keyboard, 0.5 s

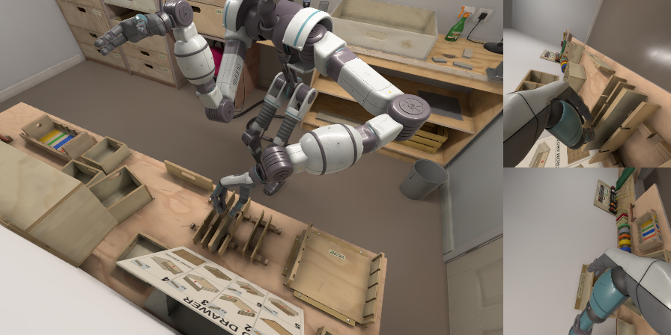R -377 311 742, -3 -8 -100, -95 32 1, 119, tips 21 -14 152, 30 130 154, 6 130 155. L -64 732 411, -26 82 -52, 89 0 -45, 18, tips 21 -39 153, 30 -77 155, 6 -77 154. Base. Camera 849, 2 77 64, 100 -3 0

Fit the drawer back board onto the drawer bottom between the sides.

L> f42 w1 q1
